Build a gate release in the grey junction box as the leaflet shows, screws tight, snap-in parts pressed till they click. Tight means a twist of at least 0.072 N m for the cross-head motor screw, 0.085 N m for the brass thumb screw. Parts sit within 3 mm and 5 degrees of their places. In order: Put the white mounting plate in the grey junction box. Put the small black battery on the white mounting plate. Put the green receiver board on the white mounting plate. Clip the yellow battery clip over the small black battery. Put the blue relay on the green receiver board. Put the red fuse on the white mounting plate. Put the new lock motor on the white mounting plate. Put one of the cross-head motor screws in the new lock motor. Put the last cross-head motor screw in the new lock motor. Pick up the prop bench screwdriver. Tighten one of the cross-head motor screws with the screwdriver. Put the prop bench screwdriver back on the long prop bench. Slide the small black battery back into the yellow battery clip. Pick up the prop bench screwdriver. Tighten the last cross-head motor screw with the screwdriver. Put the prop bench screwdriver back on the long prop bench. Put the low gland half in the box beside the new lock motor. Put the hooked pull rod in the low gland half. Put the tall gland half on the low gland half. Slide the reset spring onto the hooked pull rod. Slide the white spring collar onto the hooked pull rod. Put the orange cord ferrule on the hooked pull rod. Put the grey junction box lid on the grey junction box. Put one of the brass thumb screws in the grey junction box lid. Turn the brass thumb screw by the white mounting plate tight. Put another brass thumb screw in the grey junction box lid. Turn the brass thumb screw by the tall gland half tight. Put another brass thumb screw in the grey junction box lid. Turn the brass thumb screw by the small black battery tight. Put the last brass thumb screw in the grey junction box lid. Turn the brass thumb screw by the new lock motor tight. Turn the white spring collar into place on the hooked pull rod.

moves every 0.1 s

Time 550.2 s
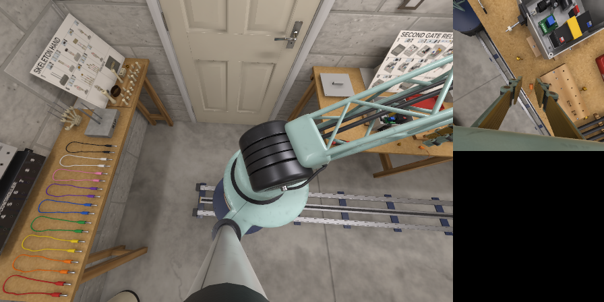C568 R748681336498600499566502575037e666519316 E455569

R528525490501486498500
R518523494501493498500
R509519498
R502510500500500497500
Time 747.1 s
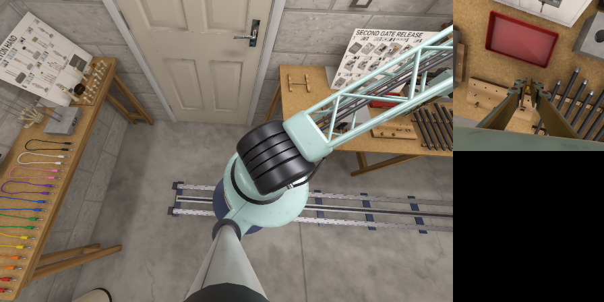C568 R744690382496600493599505514012e662534347 E455569

R488486474487480508500
R486487475487480508500
R484487475487479509500
R483487475487479509500
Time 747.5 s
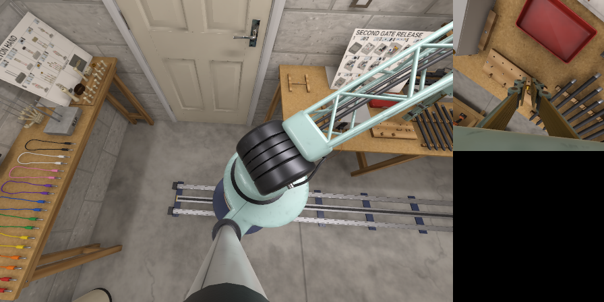C568 R738684371490597476589519542012e660533349 E455569

R483487476488480509500
R481488476488480509500
R479487477487480509500
R478487478487480509500
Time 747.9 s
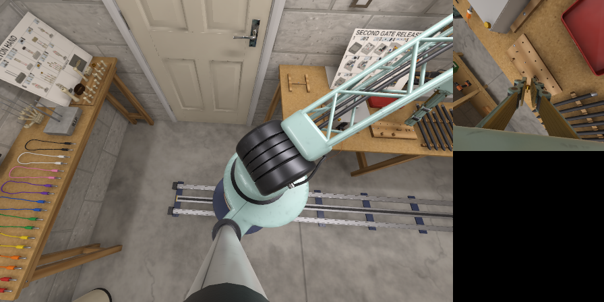C568 R730679360490590458569537562012e657529352 E455569

R478488479487480510500
R477489479486480510500
R476489481486480510500
R475490482487480510500
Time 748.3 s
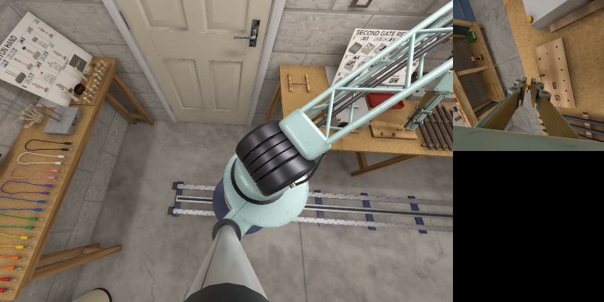C568 R721674352493582443545553571012e651524357 E455569

R474490484487481510500
R474490486487481510500
R473491488486481510500
R472492489486482510500
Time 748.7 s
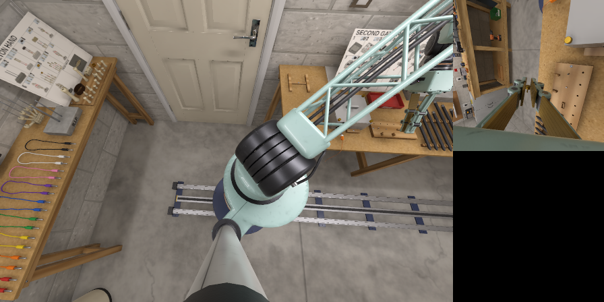C568 R709670345503569428511572569012e645519364 E455569

R472493492486482510500
R472493494486482510500
R472494497486482510500
R472495499486483510500
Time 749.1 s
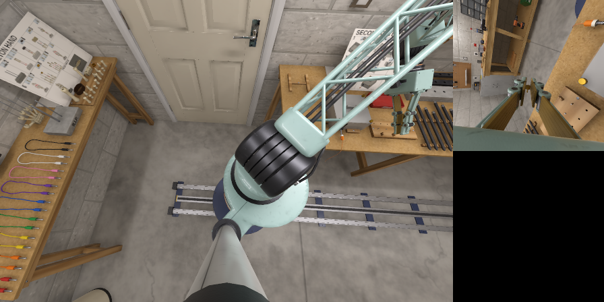C568 R697667342517556419482583553012e636517373 E455569

R472495501485483510500
R471496504485483510500
R471498507486483509500
R472498510485483509500
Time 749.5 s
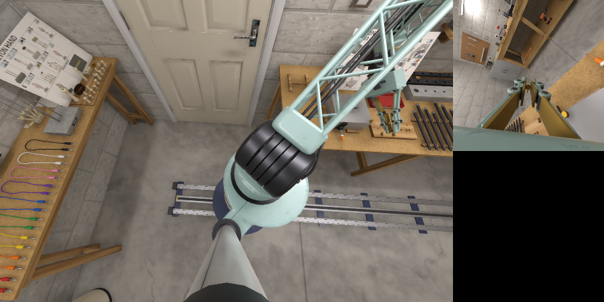C568 R684665343533542415459587527012e627519385 E455569

R473499512485483509500
R473500514485484509500
R473500516485484508500
R474501519485484508500
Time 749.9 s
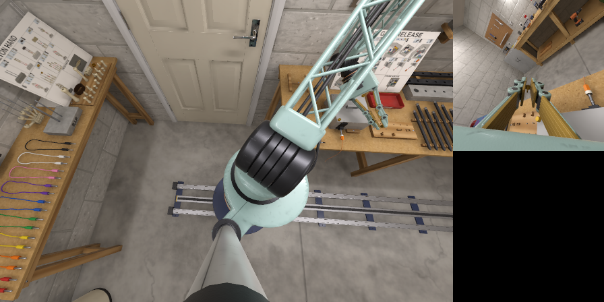C568 R672665349551529419445583495012e615524399 E455569

R476502519485485507500
R486502513491491504500
hold
R501500499500501501500
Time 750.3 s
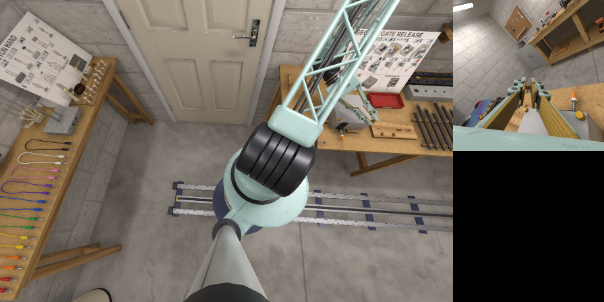C568 R666665355561521424442577475012e607530408 E455569

R501500499500501501500
R500500500
R499501502499499500500
R490502511494493503500
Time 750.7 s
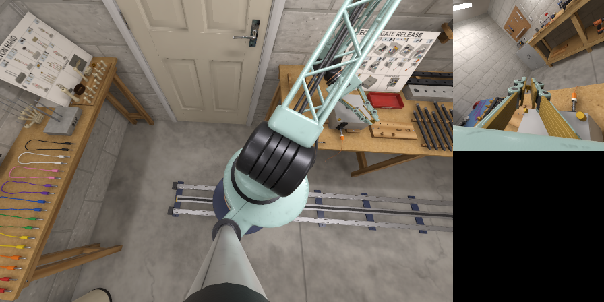C568 R666665355561522423441576475012e607530408 E455569

R481502521487486505500
R476503528484483506500
R477504530483483506500
R479505530484484506500
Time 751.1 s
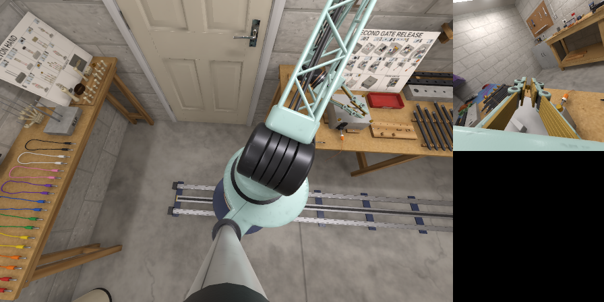C568 R658667364574514434442565450012e593538420 E455569

R481505531484483505500
R482505532484483504500
R483505533483483504500
R484505534483484504500
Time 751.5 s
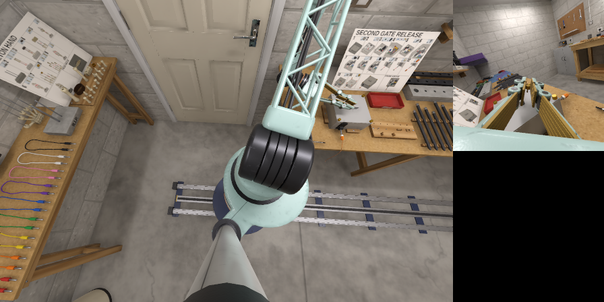C568 R649669378587506452454544423012e577547429 E455569

R486506534484483503500
R488506534484483503500
R489506535483482502500
R491506535483482502500
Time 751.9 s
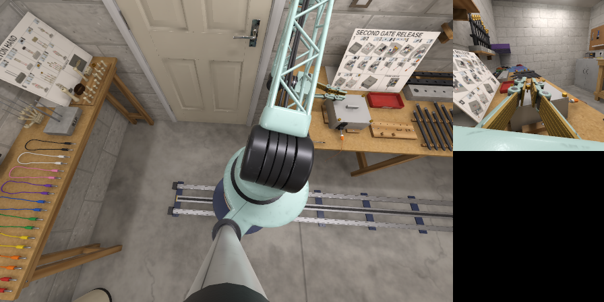C568 R643671396597501476477517404012e566554435 E455569

R493507533484483502500
R496510522490488501500
R499512512495493500500
R501509504
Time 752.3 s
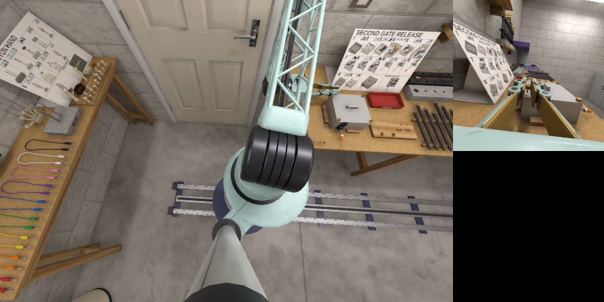C568 R641676406600500494494500400012e563561438 E455569

R501503500
hold
R500500500
hold
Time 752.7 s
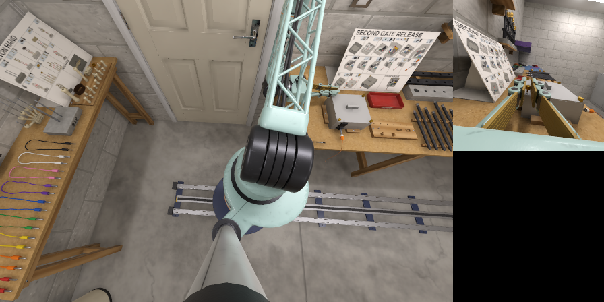C568 R641676406600500495495500400012e563562438 E455569

R501502500
R501504500501500500500
R501505500
R500504500
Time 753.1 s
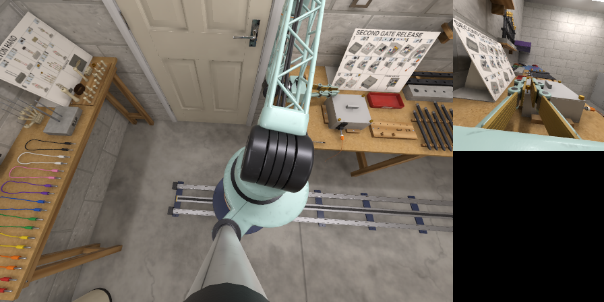C568 R641678406600500494494501400012e563563438 E455569

hold
R500501500
hold
hold
R500502500
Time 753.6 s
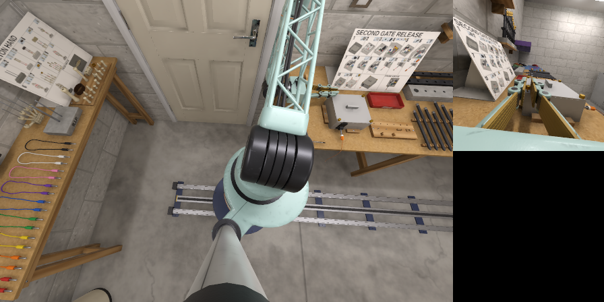C568 R641679406600500494494501400012e563564438 E455569

R500505500
hold
R500501500
hold
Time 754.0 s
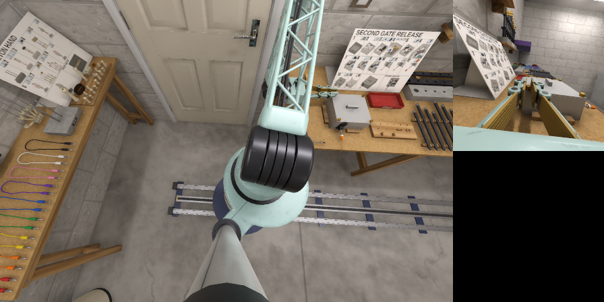C568 R641680406600500494494500400012e563565438 E455569

hold
R500500500
R500500501500500500514
hold
hold
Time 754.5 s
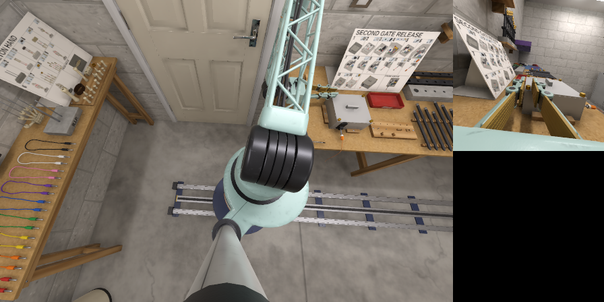C568 R641680406600500494494500400020e563565438 E455569

hold
R500499500
R500492500
R500483500500500501500
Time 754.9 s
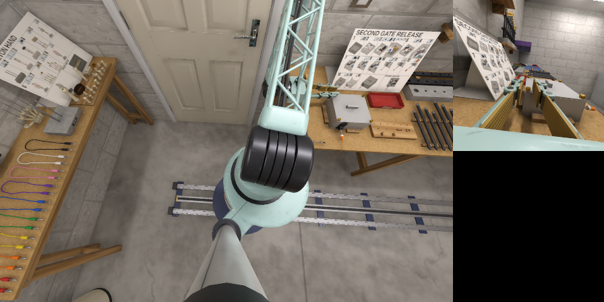C568 R641677406600500495495500400026e563564438 E455569

R501476499499499504500
R503474500498497508500
R503482499497496514500
R502491499495495518500
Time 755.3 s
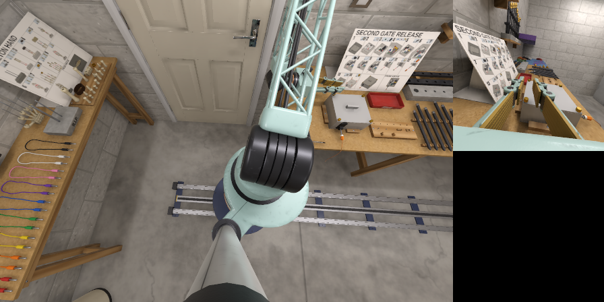C568 R642669406599515500500496400026e565544432 E455569

R502495500494494520500
R502496500494494522500
R502497500495494523500
R502497500495494523500
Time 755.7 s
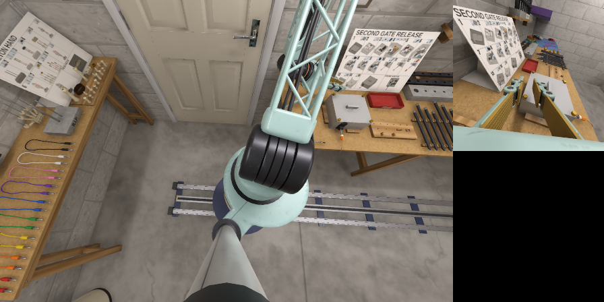C568 R643667406590544506512489401026e571517418 E455569

R503498500494493524500
R502498500494493524500
R503498500494493526500
R503499500494492527500
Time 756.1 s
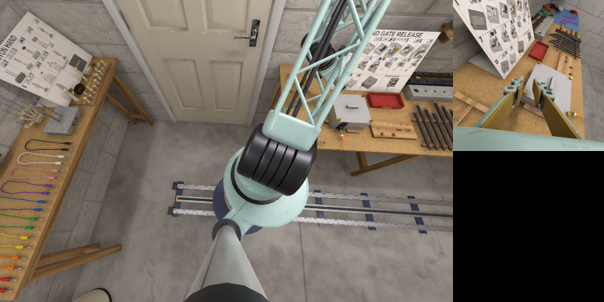C568 R644667406570571508525485404026e580492396 E455569

R503499499495493525500
R502500501497494521500
R501501501497494519500
R502500500497495517500
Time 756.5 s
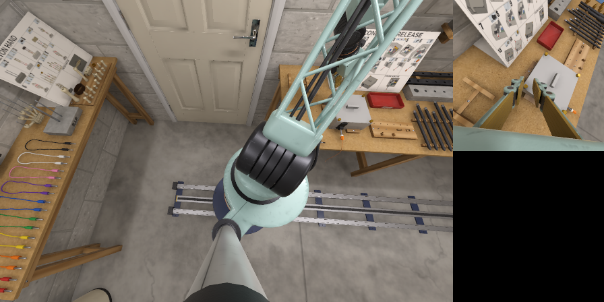C568 R644667406547588507537487408026e588479378 E455569

R502500501498496513500
R501501502499498509500
R501501501500499506500
R501500500500499505500
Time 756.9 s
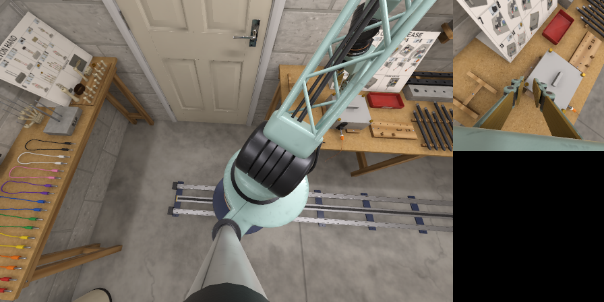C568 R644667406537593507541490409026e592476372 E455569

R501500499499498505500
R501501500499498505500
R500501500499499505500
R500501500499499505500
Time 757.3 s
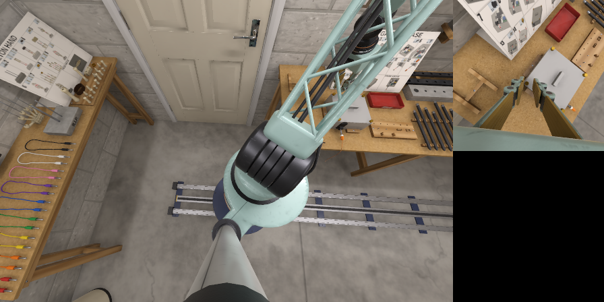C568 R645668406529595506544492411026e594476370 E455569

R500501500499499505500
R501501500499498504500
R501501500499498504500
R501501499499499505500
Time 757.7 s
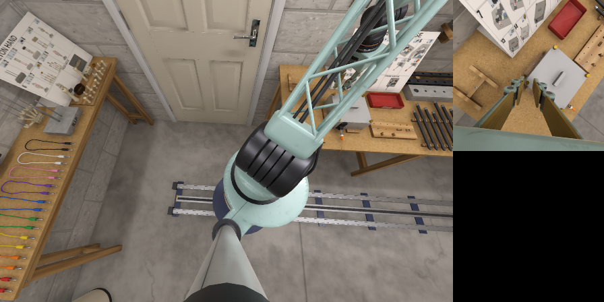C568 R645668406523597504546493412026e596476368 E455569

R500501500499499505500
R500502500499498505500
R500502500499498506500
R501502500499498506500
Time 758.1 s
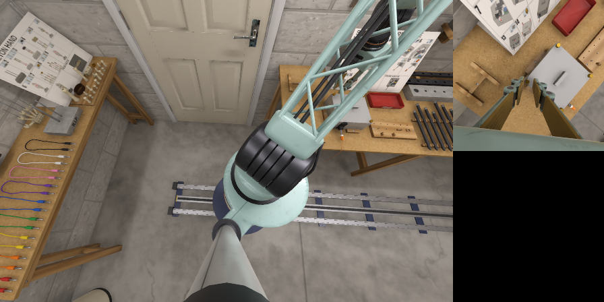C568 R645669406515599503549495413026e599477367 E455569

R500502500499498506500
R500502500499498506500
R500502500499498506500
R500502500499498506500
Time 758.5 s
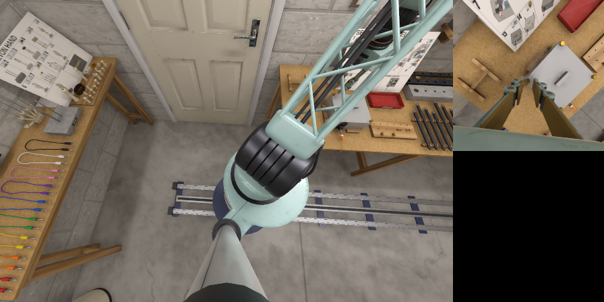C568 R645669406507600501552498414026e603479366 E455569

R500502500498498507500
R501504500499498506500
R501510500
R501514500500500501500
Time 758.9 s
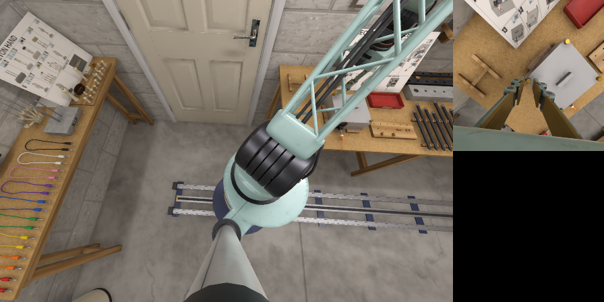C568 R645672406500600500554500416026e607482367 E455569

R501510500
hold
hold
hold
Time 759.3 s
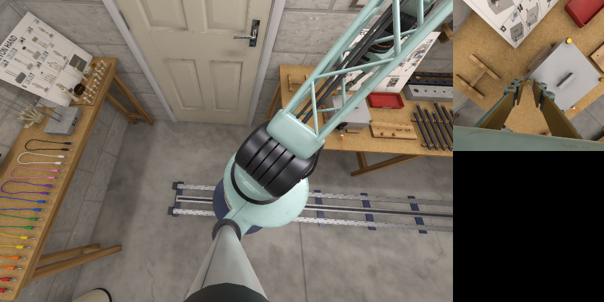C568 R646674406500600500554500416026e608484368 E455569

R500505500500500500497
R500510500
R500512500
R500509499
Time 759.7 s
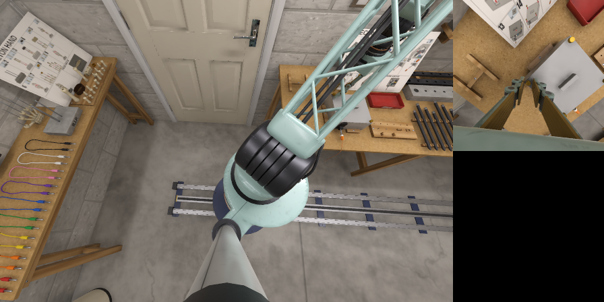C568 R646677406500600499554500416023e610486369 E455569

R500505500
hold
hold
hold
R500500500500500500477
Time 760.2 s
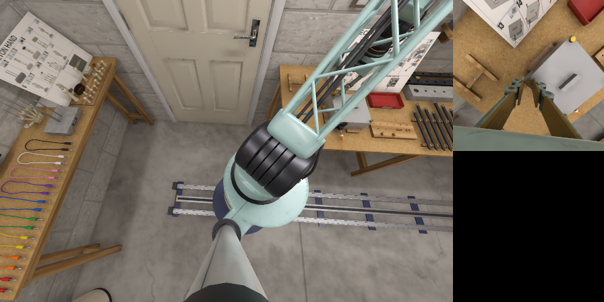C568 R646679406500600500554500416023e610487370 E455569

hold
hold
hold
hold
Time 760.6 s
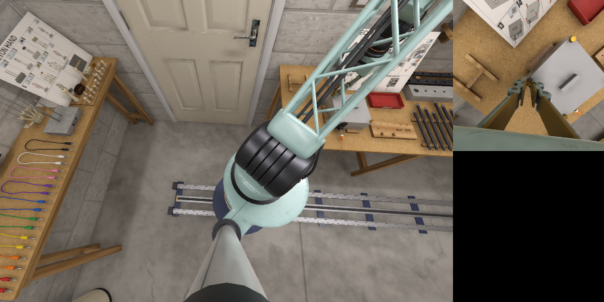C568 R646679406500600499554500416012e610487370 E455569

hold
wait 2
R500500500501517500500
R500500500501535500500
R500500500500541500500
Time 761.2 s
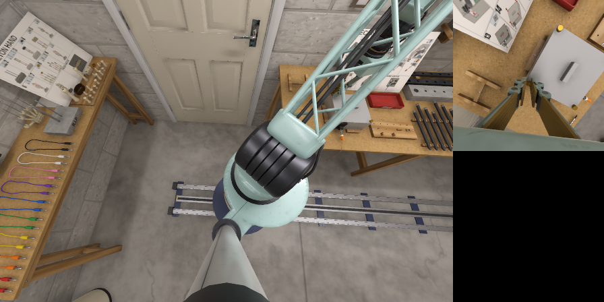C568 R646679406500600501530500405012e610487370 E455569

R500500500499540500500
R500500500500540500500
R500500500501540500500
R500500500500540500500
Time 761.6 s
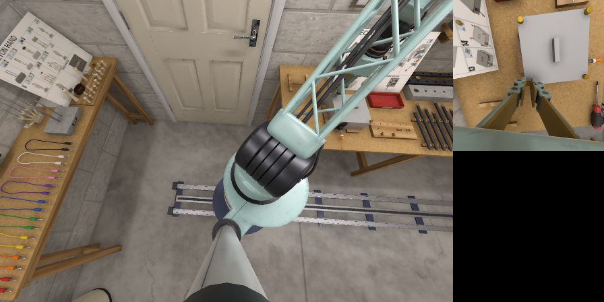C568 R646679406500600500462500408012e610487370 E455569

R500500500500540500500
R500500500500540500500
R500500500500540501500
R500500500500540501500
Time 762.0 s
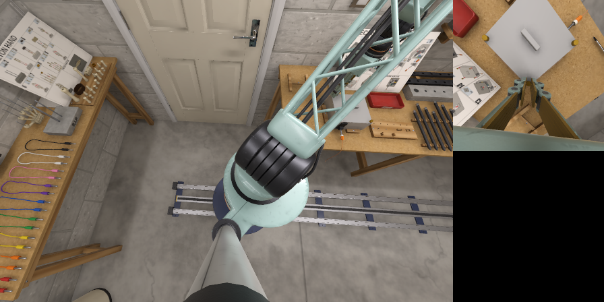C568 R646679406499600500415499447012e610487370 E455569

R500500500500540500500
R500500500500540499500
R500500500500540500500
R500500500501540500500
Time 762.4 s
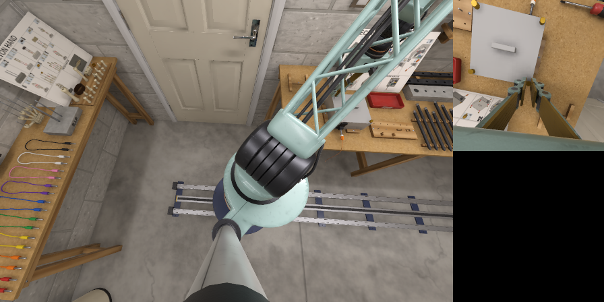C568 R646679406500600500400500506012e610487370 E455569

R500500500500540500500
R500500500500541500500
R500500500500541500500
R500500500500540500500
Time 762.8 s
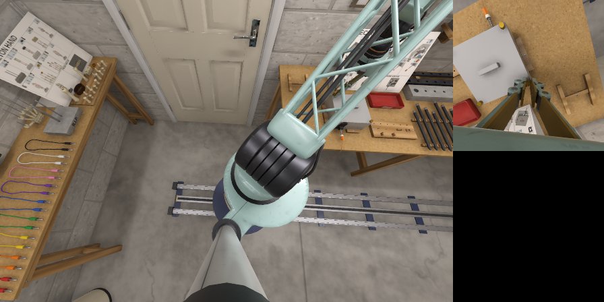C568 R645679406500600500418500557012e610487370 E455569

R500500500500540500500
R500500500500540500500
R500500500500540500500
R500500500500540500500
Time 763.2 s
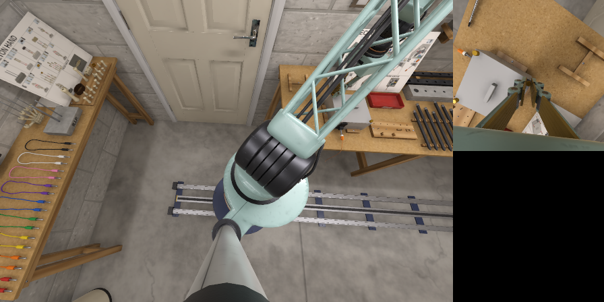C568 R645679406500600500474500597012e610487370 E455569

R500500500500540500500
R500500500500540500500
R500500500500540500500
R500500500500540500500
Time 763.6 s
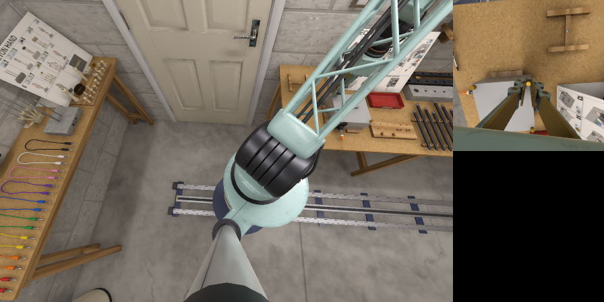C568 R645679406500600500535500594012e610487370 E455569

R500500500500540500500
R500500500500540500500
R500500500500540500500
R500500500500540500500
